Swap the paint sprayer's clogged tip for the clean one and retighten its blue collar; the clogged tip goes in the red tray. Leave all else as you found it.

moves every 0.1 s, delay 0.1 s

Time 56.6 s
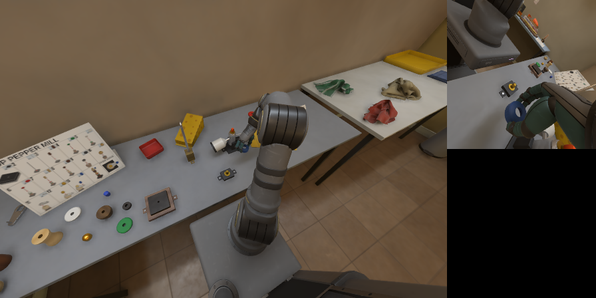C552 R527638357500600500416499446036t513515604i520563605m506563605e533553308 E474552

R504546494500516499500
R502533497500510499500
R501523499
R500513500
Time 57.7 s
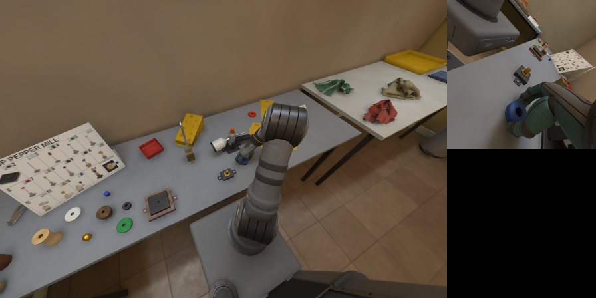C552 R528655355500600500407500462037t513514604i520564605m506563605e535556312 E474552

R500490500500500500500t500498500i500502500m500502500
R500480500500502500500t500498500i500503500m500503500
R499470501500508500500t500495500i500506500m500505500
R499464502500515500500i500505500m500505500
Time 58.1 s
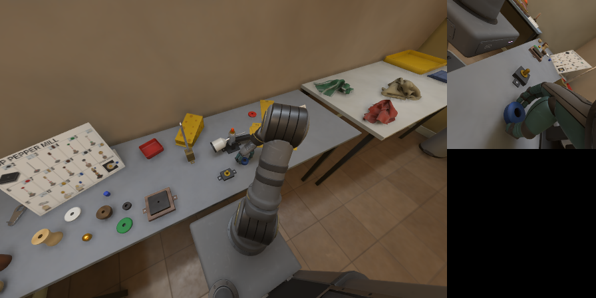C552 R528651355500600500407500463042t512512604i520566605m506566605e535554309 E474552

R498461504500520500500
R497459506500523500500
R495459508500524500500
R493460509500525500500
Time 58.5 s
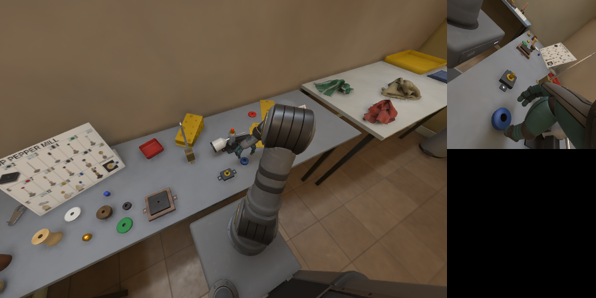C552 R528639356500600500401500483049t512509604i520570605m506571605e532549300 E474552

R491461512500525501500
R490462515500525501500
R489464518500525501500
R487466520500525500500
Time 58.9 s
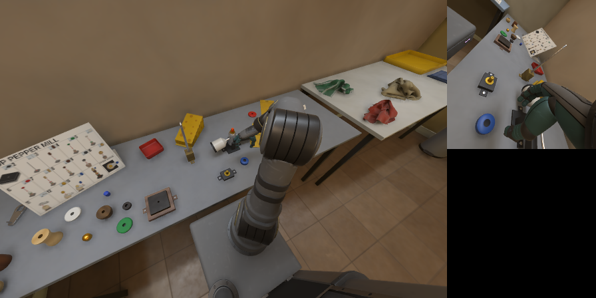C552 R525627360500600500401500511049t512509604i520571605m506571605e530546292 E474552

R485469523500525500500
R483471525500525500500
R482475528500525500500
R481480530500525500500
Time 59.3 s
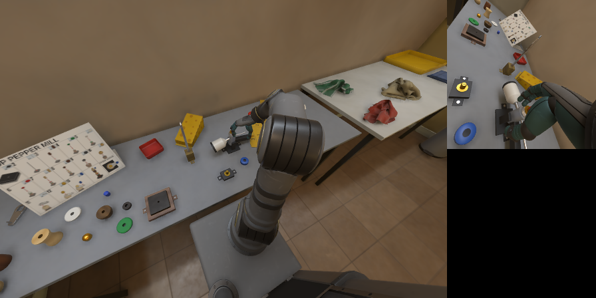C552 R521617367500600499407501537049t512509604i520571605m506571605e528545288 E474552

R480489531501524500500
R481498530501523501500
R485506523501520501500
R490511515500516501500
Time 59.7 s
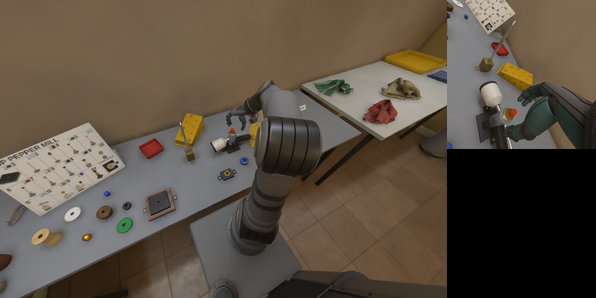C552 R514614376500600500420500560049t512509604i520571605m506571605e526545289 E474552

R495510507500510500500
hold
hold
hold
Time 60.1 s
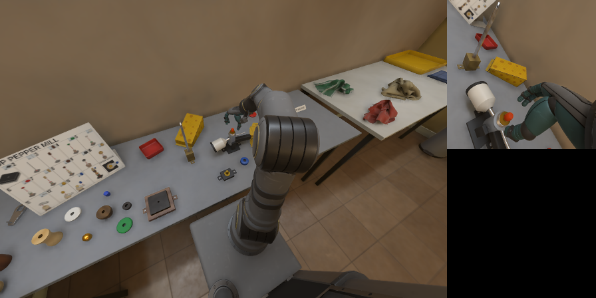C552 R513617378500600500427500568049t512509604i520571605m506571605e526545289 E474552

hold
R500508501t500504500i500497500m500497500
R500516501t500506500i500495500m500495500
R500522501t500506500i500495500m500495500
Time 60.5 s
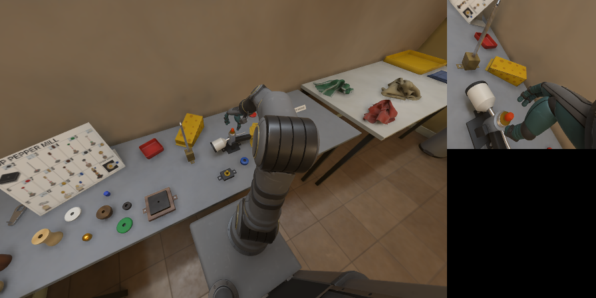C552 R513619379500600500427500569044t512511604i520568605m506568605e526545290 E474552

R500521501t500505500i500495500m500495500
R500515500t500504500i500495500m500495500
Rt500503500i500495500m500495500
Rt500503500i500495500m500495500
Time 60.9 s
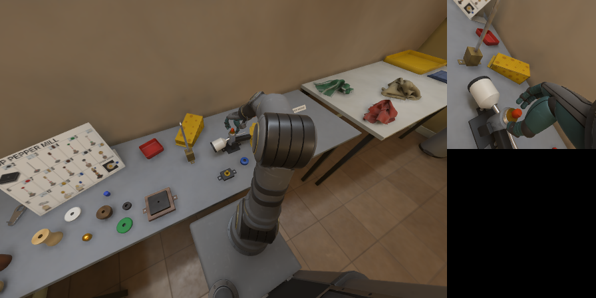C552 R513624379500600500427500569033t513517604i520562605m505562605e527545292 E474552

Rt500503500i500495500m500495500
Rt500504500i500495500m500495500
Rt500504500i500495500m500495500
Rt500504500i500495500m500495500
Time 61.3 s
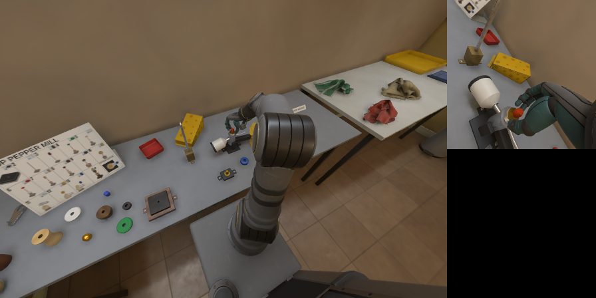C552 R513624378500600500427500569023t513520604i520556605m505556605e527545292 E474552

Rt500504500i500495500m500495500
Rt500504500i500495500m500495500
Rt500504500i500495500m500495500
Rt500504500i500495500m500495500
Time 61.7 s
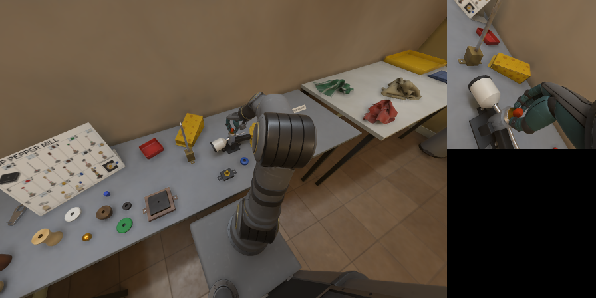C552 R513624378500600500427500569013t513525604i520550606m505550605e527545292 E474552

Rt500504500i500494500m500495500
Rt500505500i500494500m500500499
Rt500502499i499498499m500498499
Rt501509497i498496497m499495497
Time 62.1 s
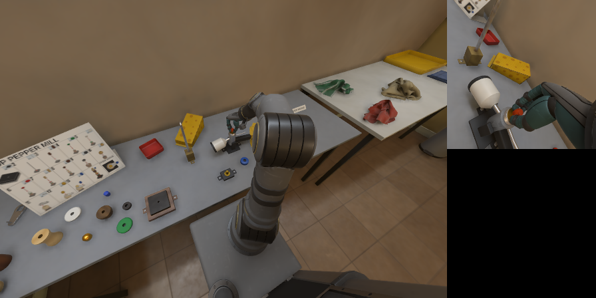C552 R513624378500600500427500568008t513527605i521547606m506549605e527545292 E474552

Rt501512496i498494497m499492497
R501497500
R501494501
R500492501
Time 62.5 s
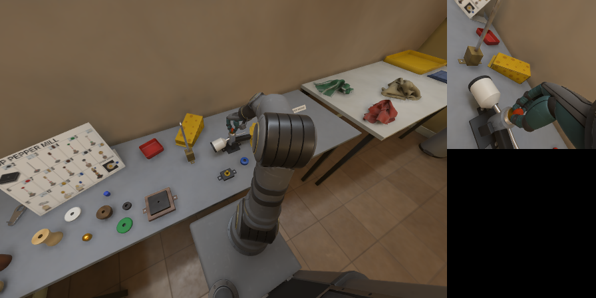C552 R513624378500600499427500568006t513528604i520547606m505548605e527545292 E474552

R500489501t501512496i498492497m500493497
R500482500t501514495m500492496
R500476500t501516494i498491496m500491495
R500473500
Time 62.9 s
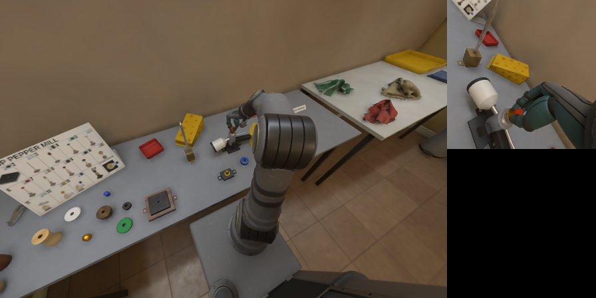C552 R508619378500600500428500570006t513529604i520546605m506547605e520545290 E474552

R500476500t501511497i498494498m499494497
R501483500i498495498
R501490500
Rt501511496
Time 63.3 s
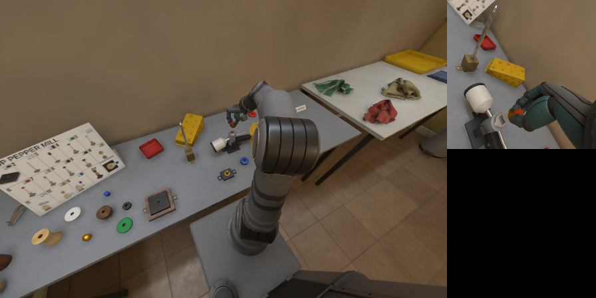C552 R513613379500600500427500569006t513528604i520546605m505547605e526545288 E474552

hold
hold
hold
R492493503500501500500
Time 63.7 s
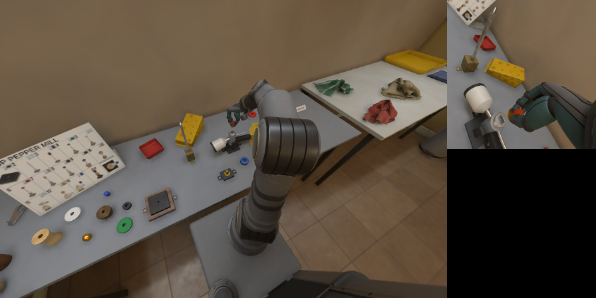C552 R513613378500600500427500569006t513528604i520546605m505547605e526545288 E474552

R483487506t500509497i499495498m500495498
R466484510500502500500
R451484513500502500500t500508498i499496499
R438488513500502500500m500496498
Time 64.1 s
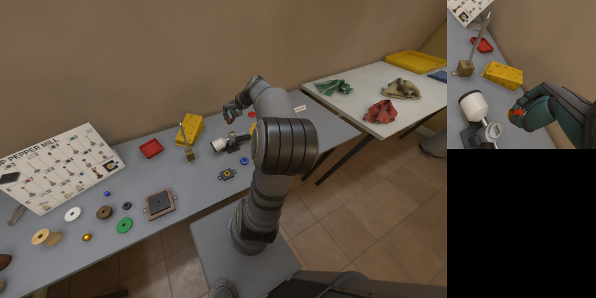C552 R504609381500600499428500570006t512528604i520546605m505547605e525545289 E474552

R432491512500503500500t501507498
R429494509
R428496507501503501500
R428498505501503501500
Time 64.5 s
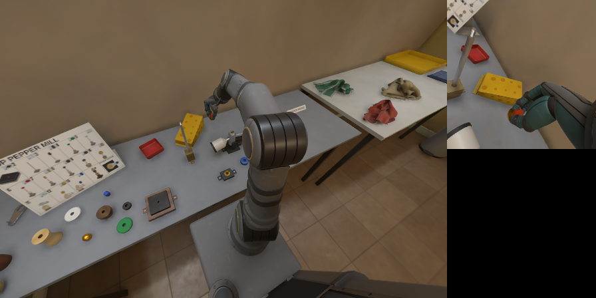C552 R483607384501600499430501572007t512528604i520546606m505547605e522546293 E474552

R427500503
R427503501500503500500
R427505499
R428508496501503500500
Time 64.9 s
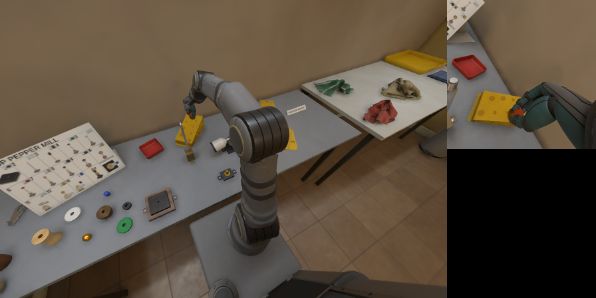C552 R460607385501600499432501574007t512528604i520546606m505547605e516548299 E474552

R429510494501503501500
R430513491501503501500
R431517489500503501500
R433521487500503501500
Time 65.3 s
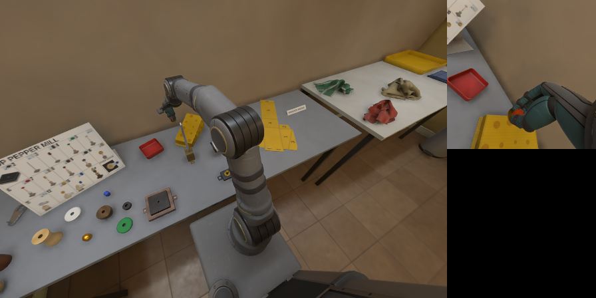C552 R433611383500600500436501577007t512528604i520546606m505547605e500553304 E474552

R435526486
R439533485501503500500t500508498
R443539484t500507498
R451547484500503500500t500508497
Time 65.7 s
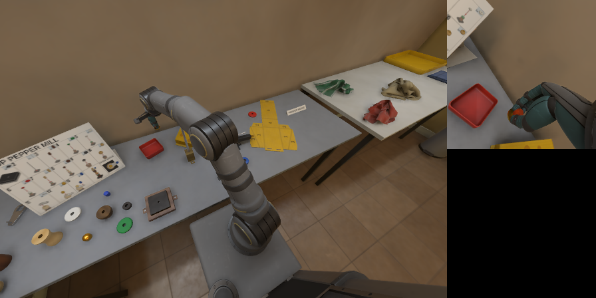C552 R413620379501600500438501579007t512528604i520546606m505547605e487560307 E474552

R459554485500503501500t501509497i499495498m500495498
R471557488t501510497
R481556492501502501500t501509498
R491546496t501510497
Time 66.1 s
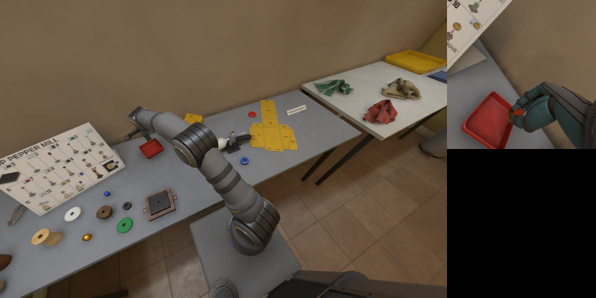C552 R402638375500600500440500580006t512528604i520546605m505547605e478568308 E474552

R496536498500501500500t501507498i499497498m500496498
R499527499i499497499
R500521500
R501514500
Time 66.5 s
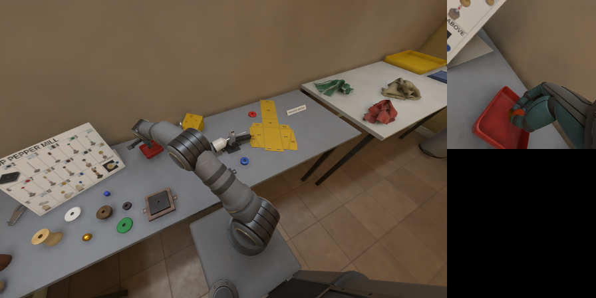C552 R401648374500600500441500581007t512528604i520546605m505548605e475572308 E474552

hold
hold
hold
hold
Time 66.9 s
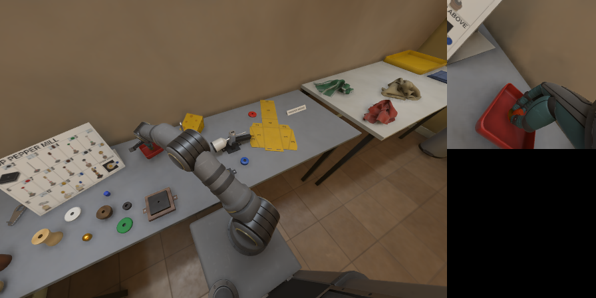C552 R401650374500600500441500581007t512528604i520546606m505548605e474573308 E474552

hold
hold
R501499501
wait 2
Rt500503499i500498499m500498499
R501499501500499500500t501500500i500499500m500499500
Rt500499500i500501500m500501500
R501497500t500499500i500502500m500502500
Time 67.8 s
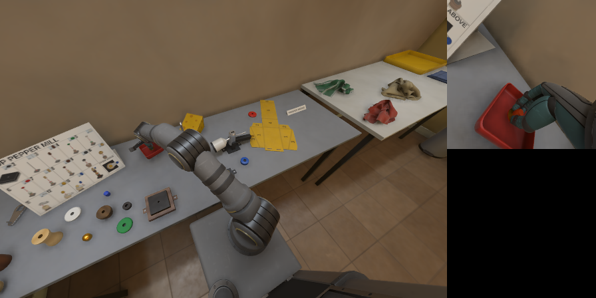C552 R401650375500600500441500581008t513527604i520547606m505548606e474573309 E474552

R501488500t500498500i500503500m500503500
R501479499500501500500t500497500i500503500m500503500
R503472495t500492500i500511500m500509500
R505471488500500500500t500492500i500512500m500510500
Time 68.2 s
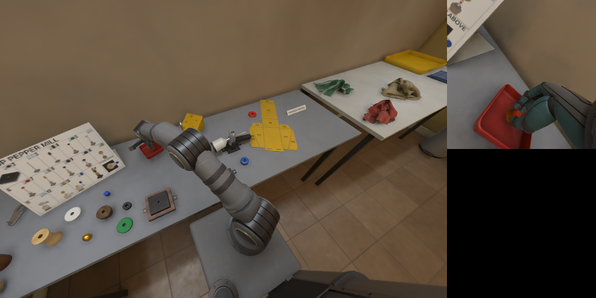C552 R401646374500600500441500581014t512524604i520550606m505551606e476571308 E474552

R512475476500493500500t500495500
R519479464500486500500i500504500
R526484455500480501500
R532487451500476501500
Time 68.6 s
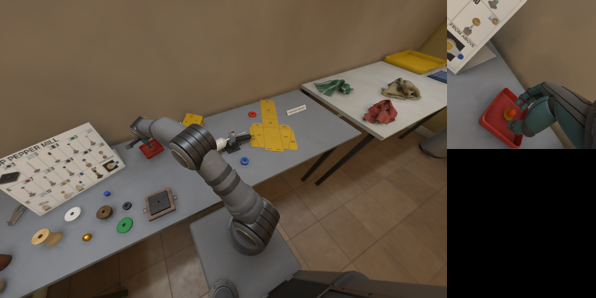C552 R405639367500600500435500576030t512518604i520561606m505561606e483561303 E474552

R536490450500474500500
R539491451500474500500
R542493454501473500500
R544494456500473500500
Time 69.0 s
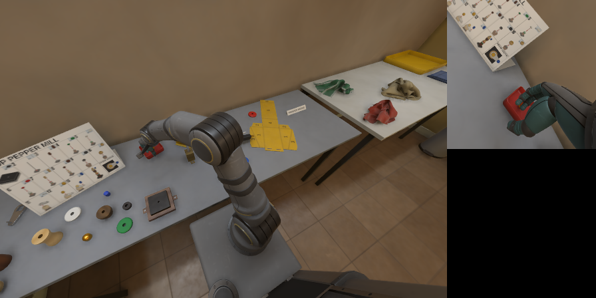C552 R415635351499600500417499555031t512518604i520561606m505561606e498551300 E474552

R547495460500473500500
R548495464500474500500
R552496468500474500500
R555497471500473500500e525489464
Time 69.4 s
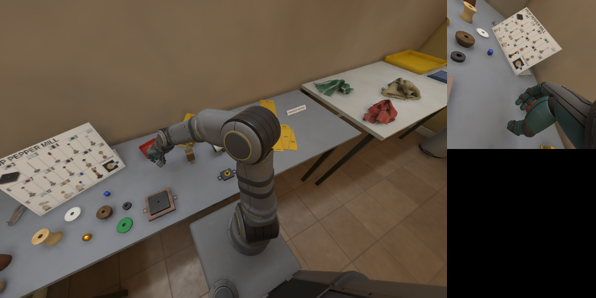C552 R435634338499600501404499529031t512518604i520561606m505561606e519547295 E474552

R557499475499473500500e499490448
R558500479499473501500e476494441
R557500483499473502500e470498451
R558498488499473503500e478501469
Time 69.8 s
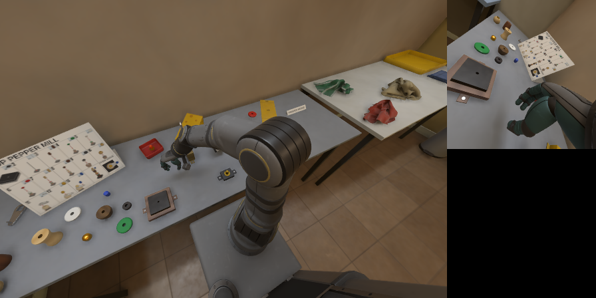C552 R453634330500600500400500500031t512518604i520561606m505561606e517544278 E474552

R559498493499473503500
R561499497499473502500
R562500501499473502500
R563501505499473501500
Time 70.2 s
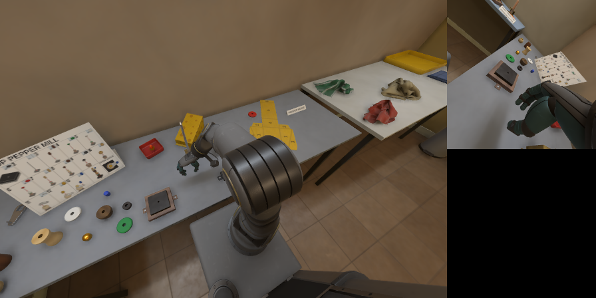C552 R472634327497600500404497472031t512518604i520561606m505561606e516544277 E474552

R562503509499473501500
R562505513499473500500
R560508517499473500500
R557510520499474500500e548512540
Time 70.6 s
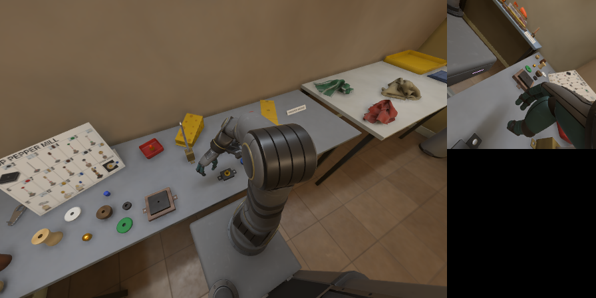C552 R491635330496600498416496445031t512518604i520561606m505561606e526544287 E474552

R547513519499478500500e544514536
R536514516500482500500e536515530
R522511511
R511507506500494499500
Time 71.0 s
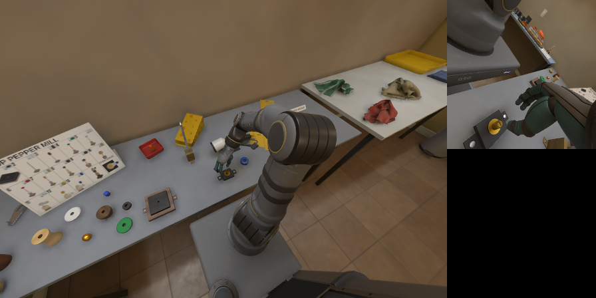C552 R505639335496600496431495427031t512518604i520561606m505561606e538549297 E474552

hold
hold
hold
hold
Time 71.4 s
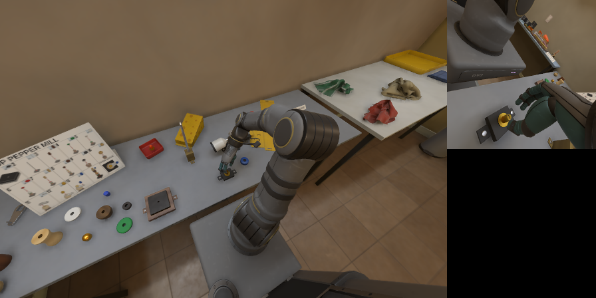C552 R507641336497600496434496425031t512518604i520561606m505561606e539549298 E474552

R500509501t500505500i500495500m500495500
R499519501t501505499i499497499m500497499
R499524501t500502500i500497500
R500524501t500501500i500498500m500499500
R500517500t500505499i500497499m500497499
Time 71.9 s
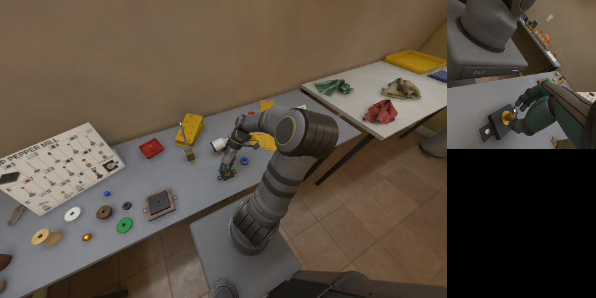C552 R506646336497600496434495425024t513521604i520557605m505558605e542552302 E474552

Rt500499500i500499500m500501500
Rt500503500i500498500m500499500
Rt500500501i500501501
Rt500502500i500499500
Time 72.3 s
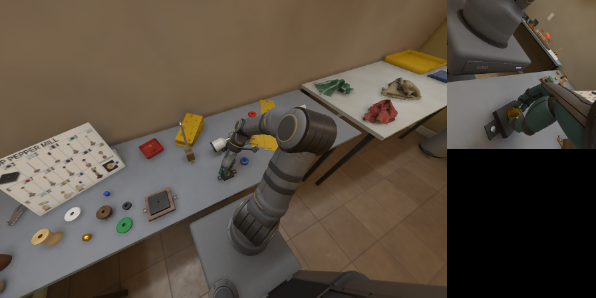C552 R506649336498600496434496425020t513523604i520555605m505557605e543553304 E474552

Rt500499500i500501500
Rt500502500i500497500m500498500
Rt500504500i500495500m500496500
R500501501m500496500
Rt500504500i500494500m500496500
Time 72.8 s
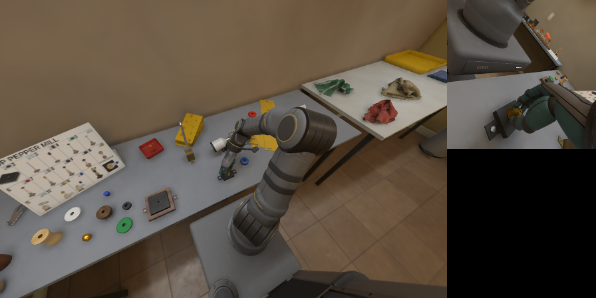C552 R506649336498600496434496425013t513527604i520551605m505553605e543553304 E474552

Rt500504500i500494500m500496500
Ri500494500m500496500
Rt500499500i500500499m500495500
R500500500t500503499i499496498m500499499
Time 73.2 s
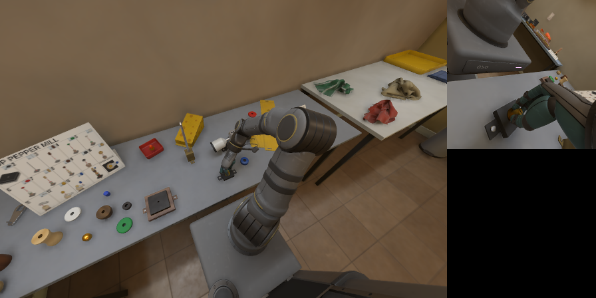C552 R506649336498600496434496425008t513528605i521548606m505549606e543553304 E474552

R500499500t501507498i498495498m500499499
R500495500t501509497m500499498
R500489500i499495499m500498499
R500486500500502501500
